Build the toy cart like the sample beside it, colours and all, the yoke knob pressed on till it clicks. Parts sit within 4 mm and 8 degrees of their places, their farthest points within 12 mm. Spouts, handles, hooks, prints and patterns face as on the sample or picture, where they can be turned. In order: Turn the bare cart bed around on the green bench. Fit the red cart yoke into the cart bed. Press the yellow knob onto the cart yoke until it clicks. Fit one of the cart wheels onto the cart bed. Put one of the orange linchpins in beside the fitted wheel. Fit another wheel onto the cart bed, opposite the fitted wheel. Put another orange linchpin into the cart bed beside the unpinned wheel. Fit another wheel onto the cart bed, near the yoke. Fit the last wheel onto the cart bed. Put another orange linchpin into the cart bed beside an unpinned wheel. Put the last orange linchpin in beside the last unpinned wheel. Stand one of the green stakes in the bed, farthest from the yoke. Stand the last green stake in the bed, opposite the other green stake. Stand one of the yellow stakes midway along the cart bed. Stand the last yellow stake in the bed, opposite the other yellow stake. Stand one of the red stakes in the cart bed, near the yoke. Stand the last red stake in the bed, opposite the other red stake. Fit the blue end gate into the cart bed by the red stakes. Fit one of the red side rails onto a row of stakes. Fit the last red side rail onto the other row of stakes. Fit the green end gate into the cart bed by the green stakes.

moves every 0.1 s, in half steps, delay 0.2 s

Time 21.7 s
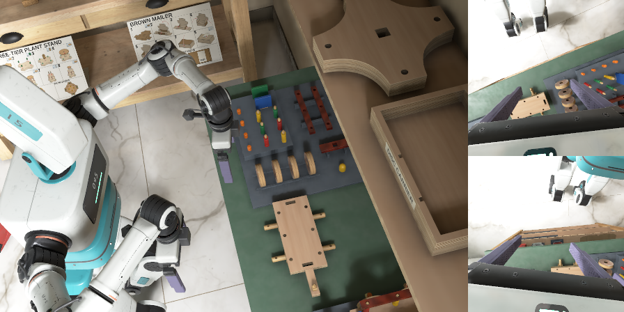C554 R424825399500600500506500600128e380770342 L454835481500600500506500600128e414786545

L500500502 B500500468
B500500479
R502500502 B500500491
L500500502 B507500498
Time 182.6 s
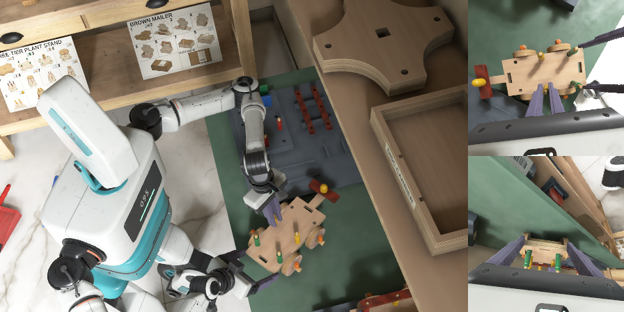C554 R470883424549570552427500568110e405813325 L483872452512599488432499427015e468819534

L500516500
L500518500
L500518500
hold
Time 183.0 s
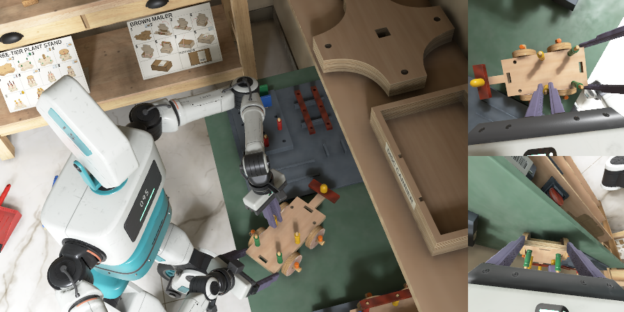C554 R470883424549570552427500568110e405813325 L483874452513598488432500427015e468820534

hold
L500504500500500502511
L500500500
L500498500
L500494500
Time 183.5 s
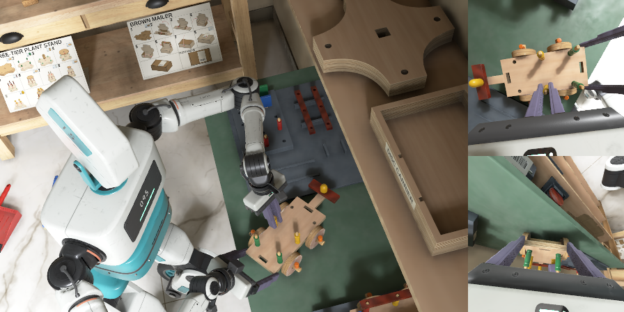C554 R470883424549570552427500568110e405813325 L483874452512599488432500427015e468820534

L500480500
L500466500
L500456500
L500452502500500500509
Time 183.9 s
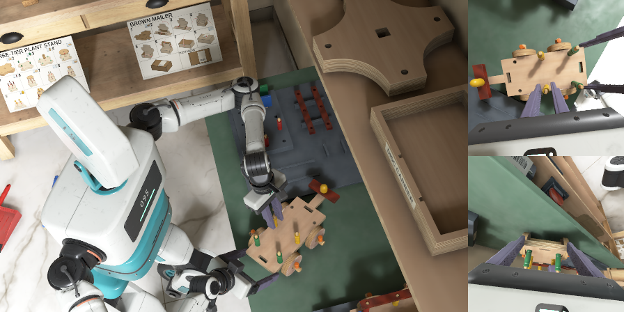C554 R470883424549570552427500568110e405813325 L483872452512599488432499427026e468819534

L499464518
L498480536
L499488564
L498492586
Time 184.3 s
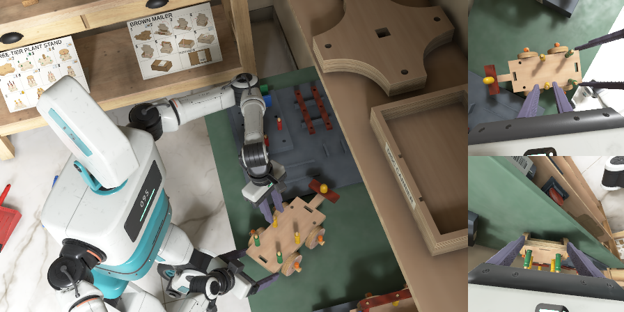C554 R470883424549570552427500568110e405813325 L483863454512599488432499427035e468815534

L495498598
L495500604
L495500604
L497502604
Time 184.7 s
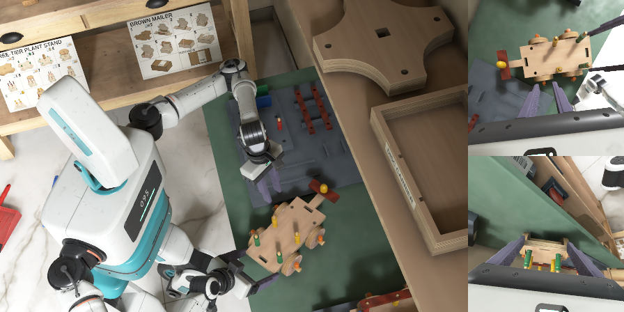C554 R470883424549570552427500568110e405813325 L483861471512598487432499427035e459814551

L497504606
L497502606
L497504604502500498500
L497506604
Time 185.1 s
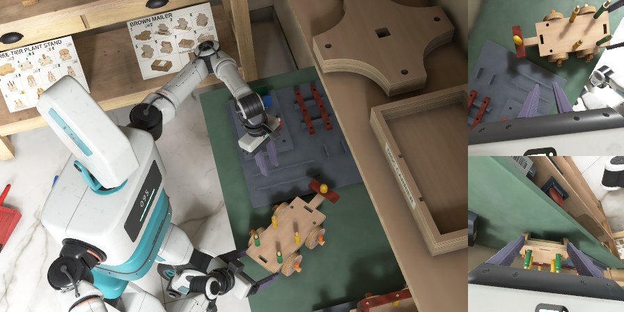C554 R470883424549570552427500568110e405813325 L482861495512598487432499427035e439811569

L497508604e410476532
L497514600e421484522
L496522584
L497528564
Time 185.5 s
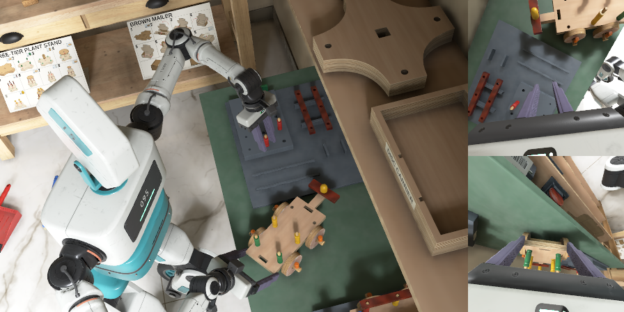C554 R470883424549570552427500568110e405813325 L481863518513598488432500427035e418804578

L498528536
L499522512
L502514500
L500510500
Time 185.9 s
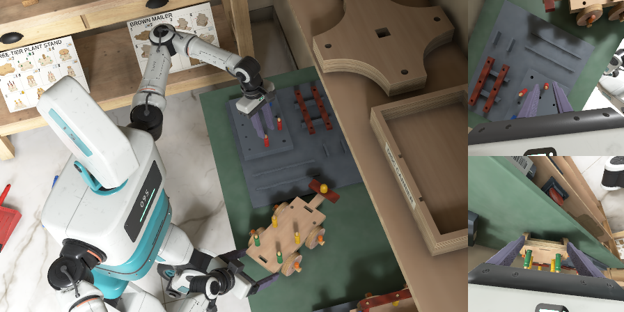C554 R470883424549570552427500568110e405813325 L480868533513598488432500427035e407802580

hold
hold
hold
hold
